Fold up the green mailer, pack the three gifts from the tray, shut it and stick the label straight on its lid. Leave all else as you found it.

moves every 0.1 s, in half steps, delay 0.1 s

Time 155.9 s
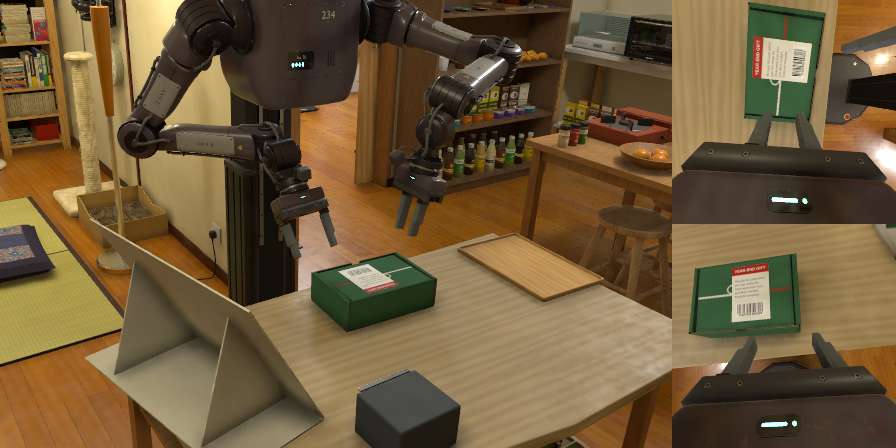C523 R493660580536582455415508448080e393611628 L537648578477597487449499586027e594568650

L421538446497502499500e448522422
L434550456
L449558465
L465550480
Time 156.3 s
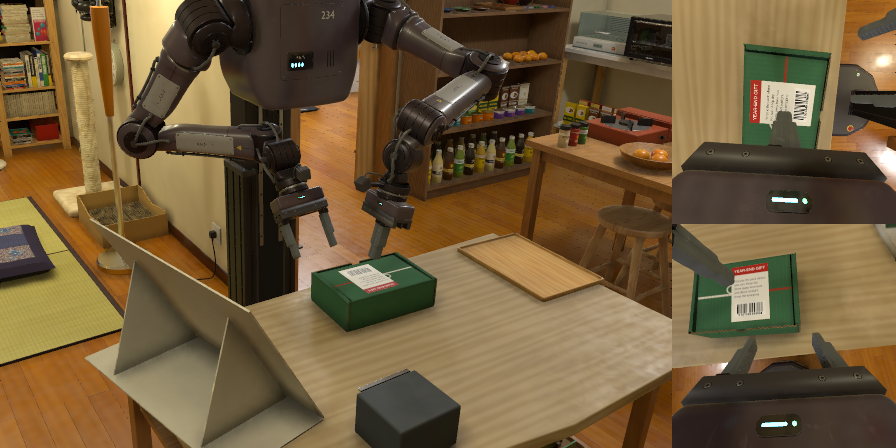C523 R492660580536582455415508448080e392611628 L521659567478597487450500586000e583574633

L484534492
L496526500
L499524503
L499514503
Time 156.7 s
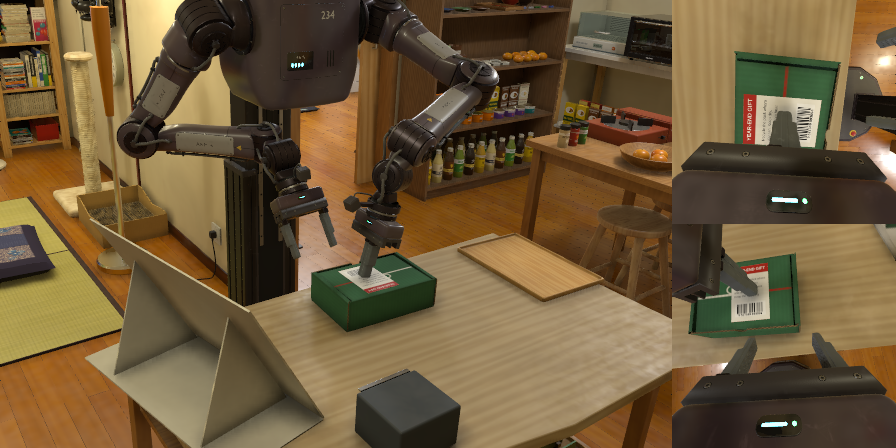C523 R492660580536582455415508448080e392611628 L517666565478597487450500586000e578578629

L499506503
L498492505
L494476511
L480474535
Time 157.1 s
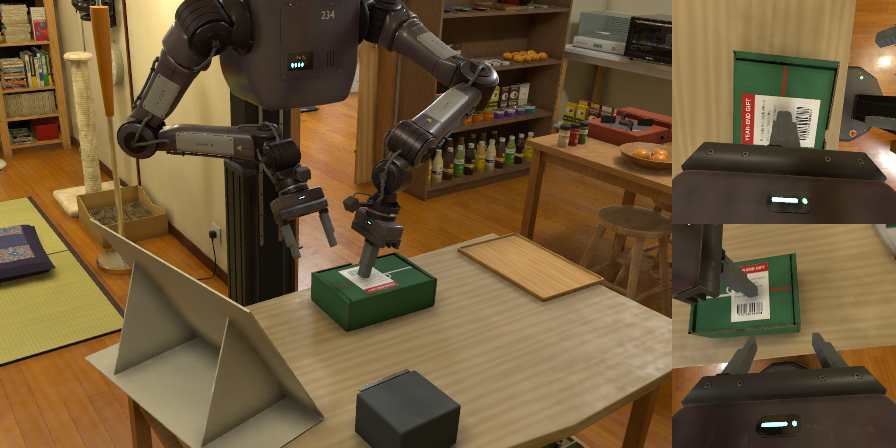C523 R492660580536582455415508448080e392611628 L517665566478597487450500586000e578579630

L469488556
L477504542
L491516515
L499524503
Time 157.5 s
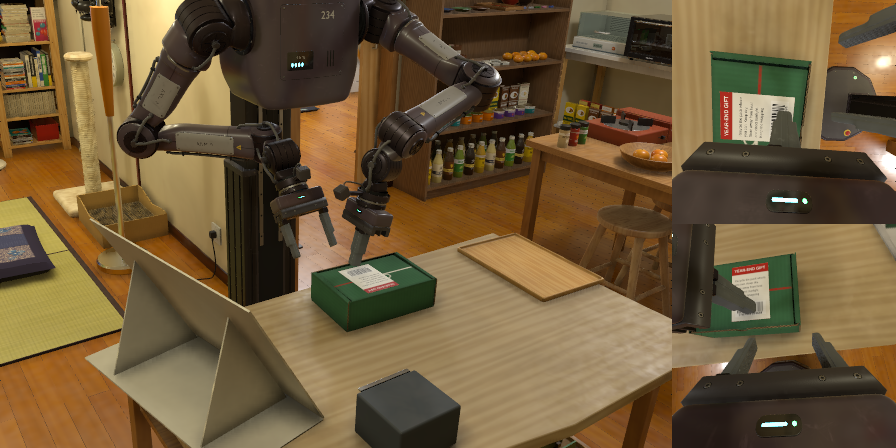C523 R492660580536582455415508448080e392611629 L512664574478597486449501586000e580580633

L500524500
L500512500
L499504503e498496496
L501486502
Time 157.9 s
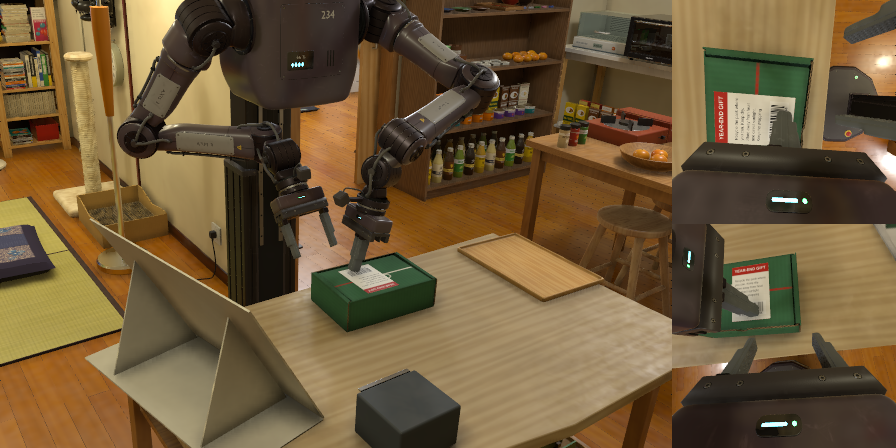C523 R493660580536582455415508448080e393611628 L513667573478597486449501586000e579581633

L503462503
L525446513
L548446527
L564452534
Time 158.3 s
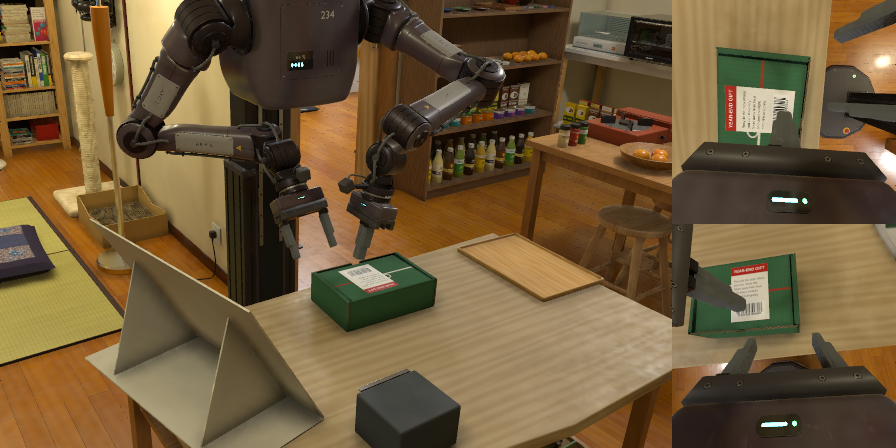C523 R492660579536582455415508448080e392611628 L516659575478597486450501586000e582577634

L566458533
L560468529
L549478525
L536486518
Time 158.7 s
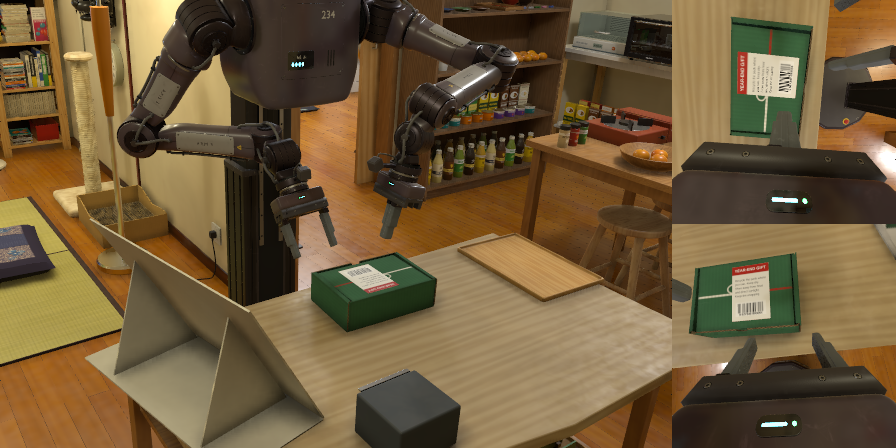C523 R493660580536582455415508448080e392611628 L530650582478596486449501586000e591571646

L522490512
L509494507
hold
hold
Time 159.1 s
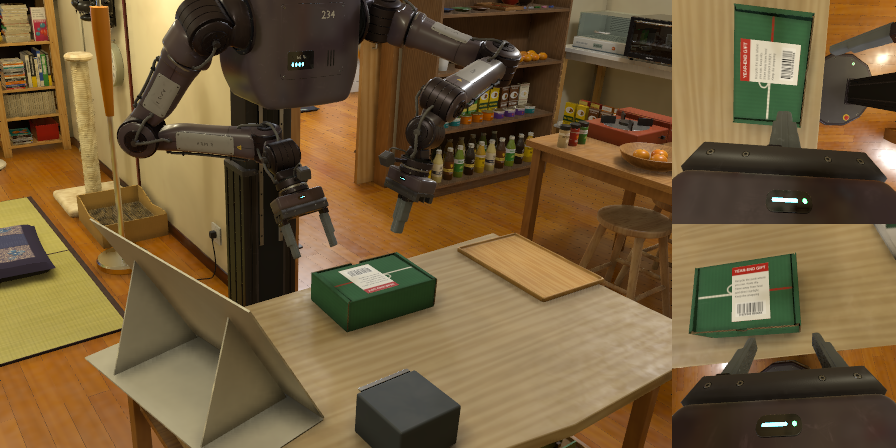C523 R493660580536582455415508448080e392611628 L535649584478597487450500586000e594570651

R526520520500502500500 L539500516500500500540e514486529
R552540537500504500500 L581500533500500500540e526476561
R563548543 L598500541500500500540
R562548539500502500500 L598500541500500500540
